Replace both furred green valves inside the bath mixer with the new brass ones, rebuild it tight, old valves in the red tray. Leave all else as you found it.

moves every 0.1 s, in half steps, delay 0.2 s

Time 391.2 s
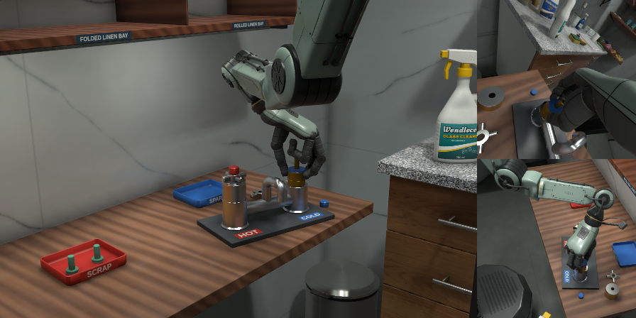C517 R530606570500600501597500476030t520531648i533579650m509580649r487552568e525539489

R500498500497536501500
R500498500499534502500
R501498498499534502500
R501498498500536500500
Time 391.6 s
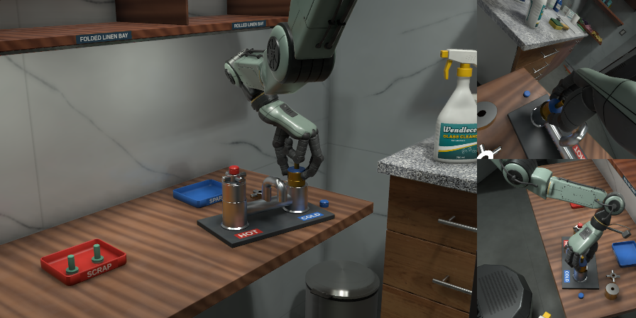C517 R530606570500600500587500450030t518531648i533578650m509580649r487552568e524532499

R500498500500536500500t514550476
R498500499499536502500
R499498497499528502500
R498498496499514502500t519550476
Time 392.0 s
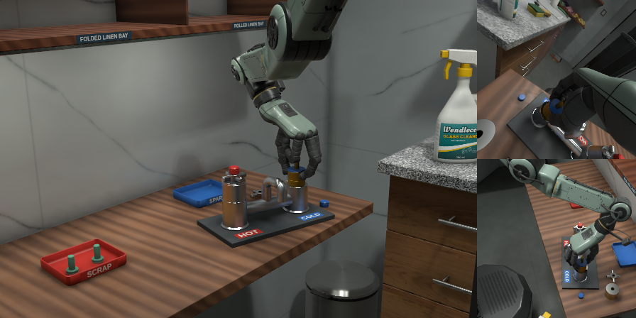C517 R531606570501600500572500430029t515531648i533577649m510581649r487552568e524524508

hold
Rt521550476m496473489
hold
Rt512527492i496487495m499486495
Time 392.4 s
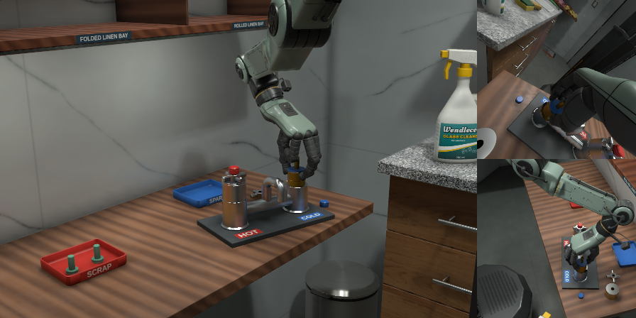C517 R531606570500600500566500425029t513531648i534576649m510582650r487552568e525518512

Rt499500500i500499500m502500500
Rt500499500i500501500m502501500
Rm501501500
R497500498500500500500t500500499i499500500m502501500
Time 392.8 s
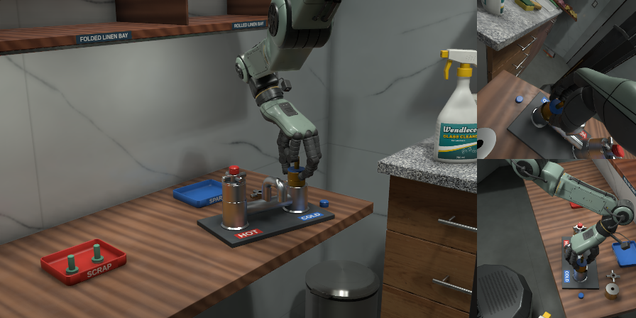C517 R531606570500600500565500424031t513529648i534578650m509582650r487552568e525519512

R498500499500498500500i499500500m501501500
Rt500497499i499504499m501505499r500500501
Rt504493500i499509499m499509499r500498505
Rt506493501i499511500m499508500r500499506
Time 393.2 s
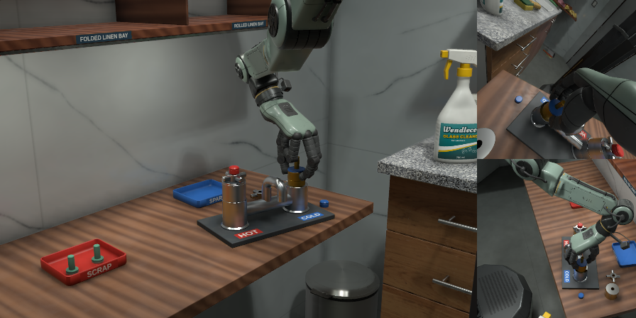C517 R531606570500600500565500424035t513528647i534580650m510584650r487552568e525519512

Rt505497502i498508501m498503501r500499506
Rt503500501i498502500r500499506
Ri498499500m499498500r500498505
Rt501501500r500499504
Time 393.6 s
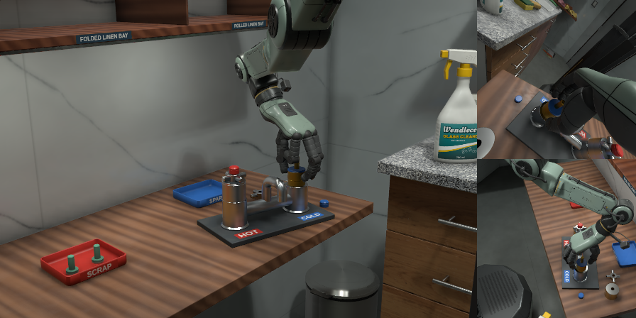C517 R530606570500600500565500424051t518521649i532591650m509592650r487550574e525519512

hold
R502498501m500499500
hold
hold
hold
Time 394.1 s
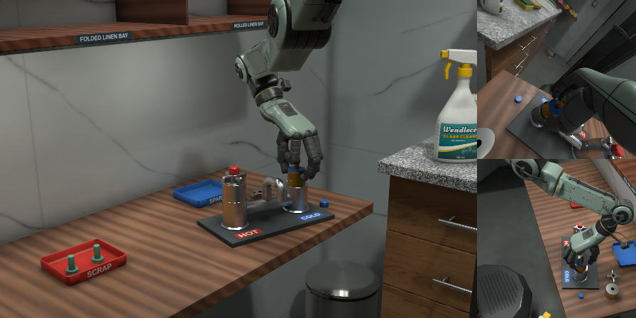C517 R531606570500600500565500424048t519523649i531589650m508590650r487549579e525519512

R499498497500488500500t500496500i500504500m500504500
R499494497500476500500t500493500i500507500m500508500
R498494499500470500500t500493500i500507500
R500492500500468500500t500495500i500505500
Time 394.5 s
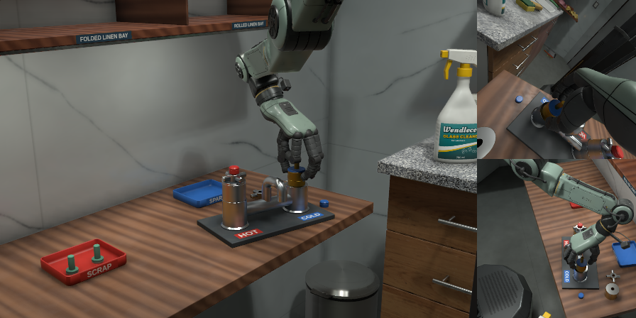C517 R531606570500600500568500427049t519522649i531590650m508590650r487549579e525521510

R500492500500466500500
R500492500500466500500
R500490500500466500500
R501490498501466498500
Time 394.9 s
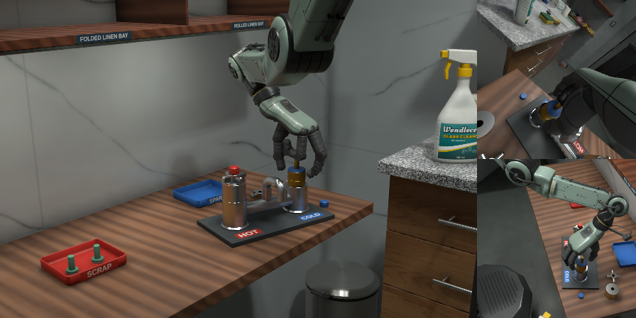C517 R531604570500600499584500446063t519515649i531597650m508597650r487549579e524529502

R499492497503464499500
R498492499502464501500
R500492500500466500500
R500488500500466500500
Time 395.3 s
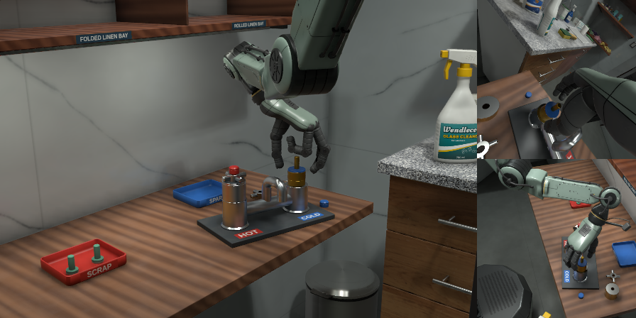C517 R531602570500600500596500471064t519515649i531598650m508597650r487549579e525537493

R500476500500466500500
R500460500501466498500
R500450500501464498500
R499450504500462500500
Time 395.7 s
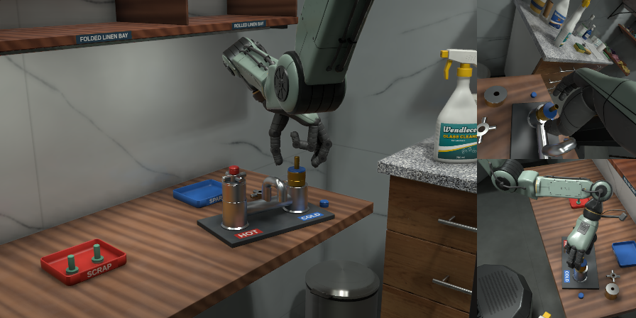C517 R531598570500600500600500497064t519515649i531598650m508597650r487549579e526542485

R500474522500454500500
R501504539500446500500
R500526548500442500500
R499536552502442501500
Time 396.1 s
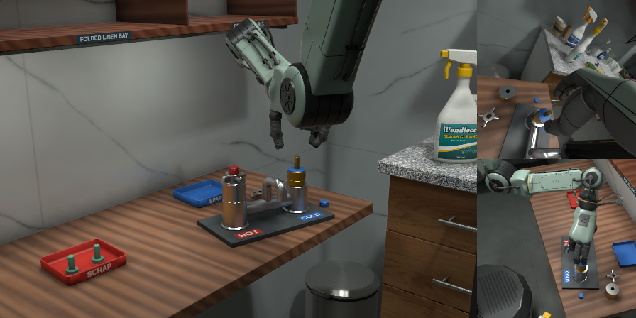C517 R531589572500600500596500528064t519515649i531598650m508597650r487549579e528546479

R498538551502442501500
R500538550502440501500
R500538550502440501500
R500538550502440501500
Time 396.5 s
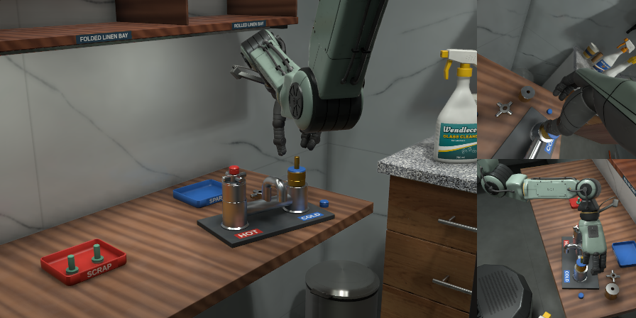C517 R531596583500600499574500567064t519515649i531598650m508597650r487549579e532547477

R499538552503440502500
R500538550503442502500
R500536548502444501500
R499532545501448503500
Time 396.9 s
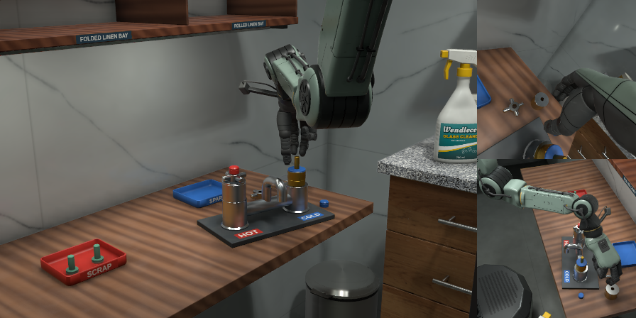C517 R530604594501600499535501594064t519515649i531598650m508597650r487549579e536546480

R500526536502460504500
R502520525502472504500
R501510513502486501500
R501502503502496501500
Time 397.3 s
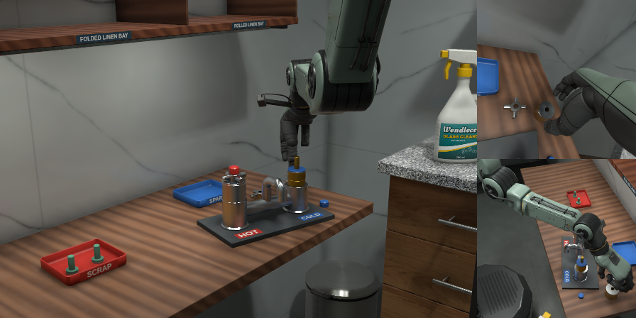C517 R530611604501600499498501600064t519515649i531598650m508597650r487549579e540541489

hold
hold
hold
hold
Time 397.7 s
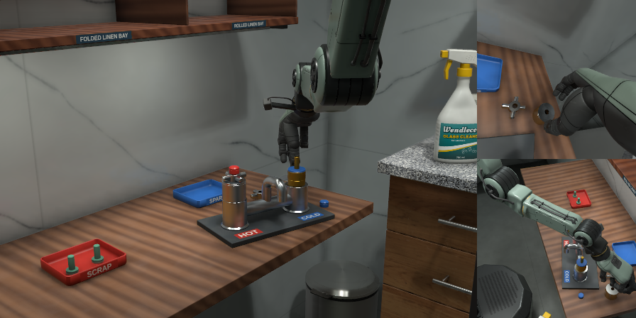C517 R531612606500600500491500600064t519515649i531598650m508597650r487549579e541540491

hold
R498502499
hold
hold
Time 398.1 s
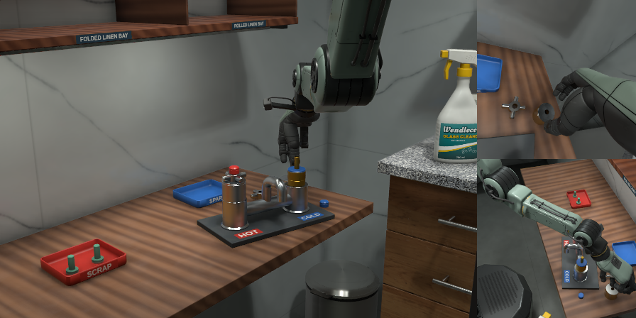C517 R531612606500600500491500600064t519515649i531598650m508597650r487549579e541540491

hold
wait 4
R500516500
R501532498
R501538498
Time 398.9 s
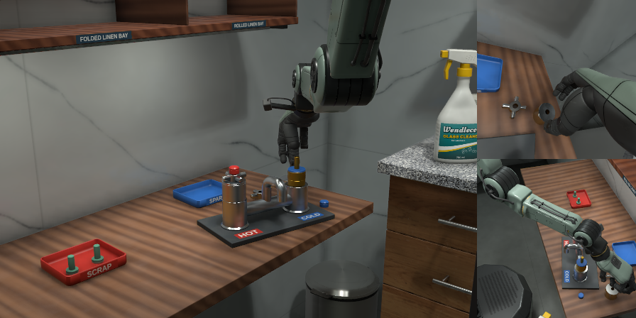C517 R530612606500600500491500600064t519515649i531598650m508597650r487549579e541540491

R500536500
R500532500
R500528500500500500500
R500516500
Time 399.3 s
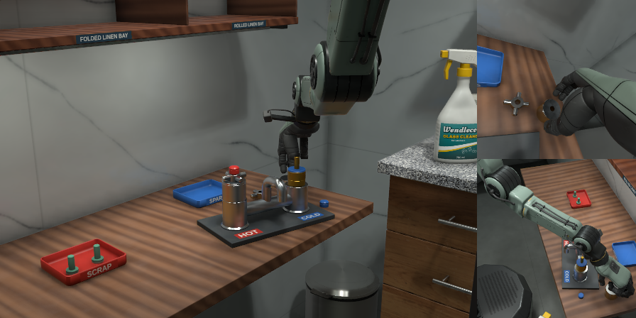C517 R531620605500600500491500600064t519515649i531598650m508597650r487549579e541539493

hold
hold
R499500497
Rt500503500i500498500m500498500
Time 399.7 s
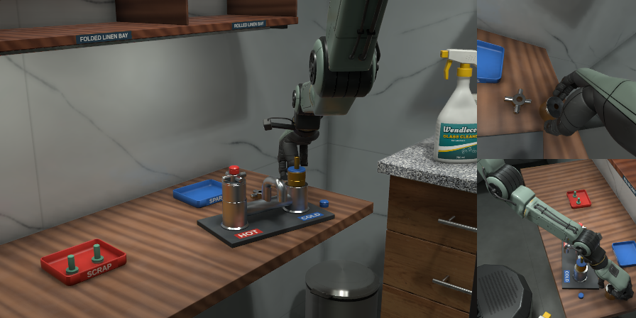C517 R531624606500600500491500600064t519515649i531598650m508597650r487549579e541537495

R500500500t500507500i500495500m500495500
Rm500495500
Ri500495500m500495500
Rt500504500i500495500m500495500
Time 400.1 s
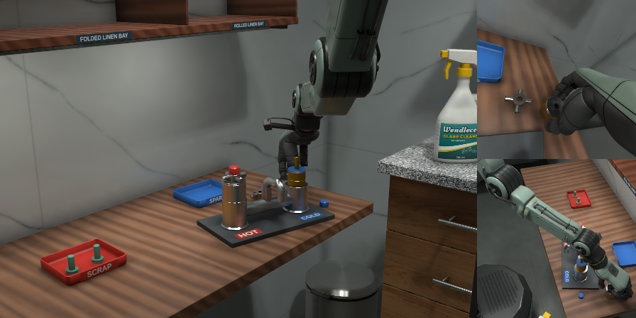C517 R530624605500600500491500600056t519519649i531595650m508594650r487549579e541538495

Rm500495500
Rt500504500i500496500m500495500
Rt500499500i500501500m500495500
Rt500502500i500499500m500499500
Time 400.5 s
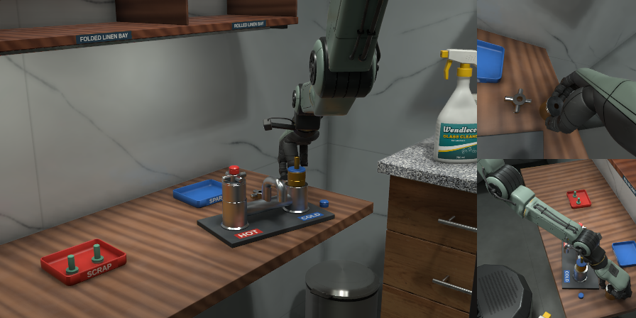C517 R531624605500600500491500600047t519523649i531589650m508588650r487549579e541537495

Rt501509499i500497500m500497499r500500498
Rt501516497i499493499m500495498r500500496
Rt501516497m500494498
Rt501516497i499491499m500491498r500500497
Rr500500497
Rr500500497
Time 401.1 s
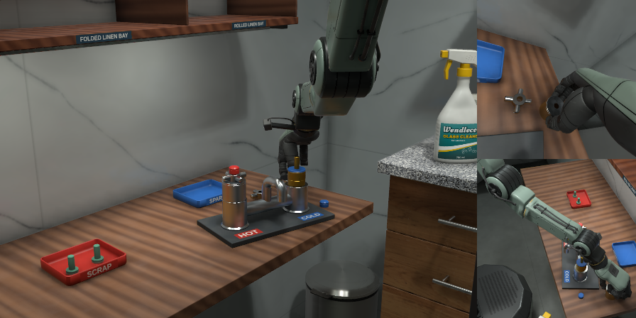C517 R531624605500600500491500600044t519525649i531589650m508587650r487549576e541537495

Rr500501497
Rr500501497
R500496500
R498480499r500501497
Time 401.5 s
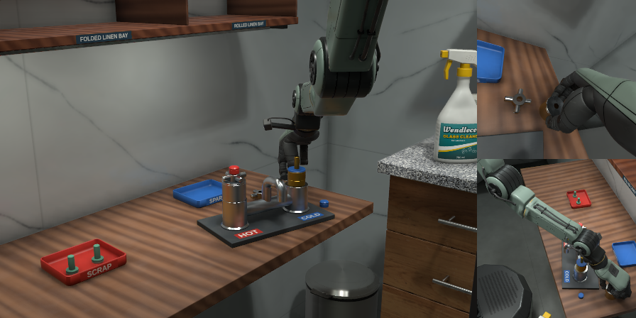C517 R531624605500600500491500600044t519525649i531588650m508586650r487549572e541537495

R499460497
R499446483500502500500
R500440471500504500500r500501498
R501440462498504499500
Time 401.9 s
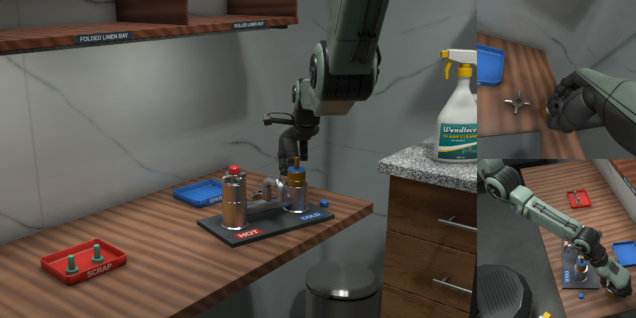C517 R530620605500600500491500600044t519525649i531588650m508586650r487550569e541539492

R501436455498506499500
R500436450500508500500
R498434444499508502500
R500428438497508501500
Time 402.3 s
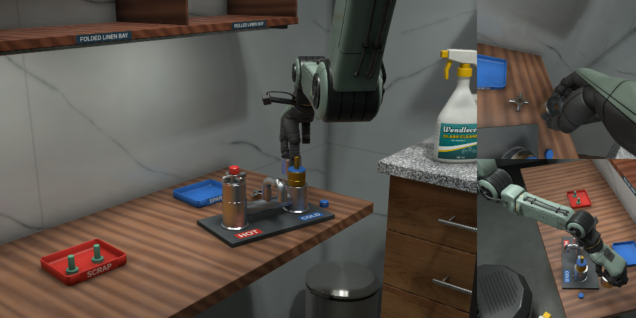C517 R531606597500600500495500600044t519525649i531588650m508586650r487551567e541546481

R501432429498508499500
R500446419498510499500
R502468425497510501500
R499486442497508501500
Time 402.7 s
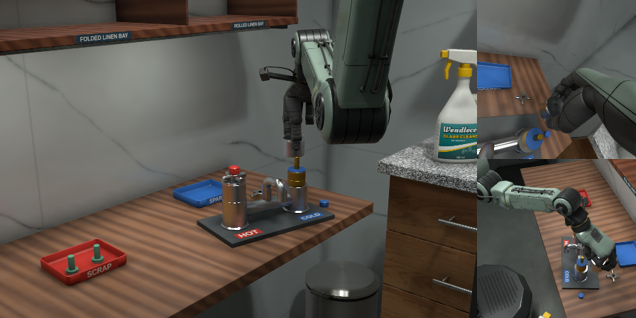C517 R531590583500600501501499600044t519525649i531588650m508586650r487551567e541551468

R499498466
R499502487
hold
hold
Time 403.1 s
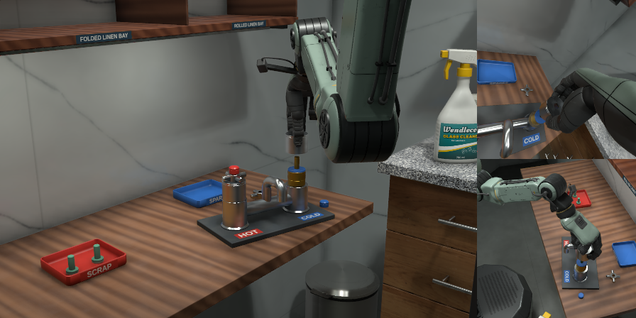C517 R531586570500600501507499600044t519525649i531588650m509586650r487551567e541555458

hold
hold
hold
hold
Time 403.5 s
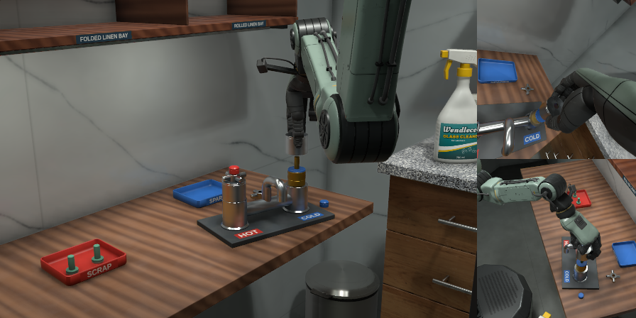C517 R531586570500600500507500600044t519525649i531588650m509586650r487551567e541555458

R500506500
R501516498
R501528498
R500538500
R500542500
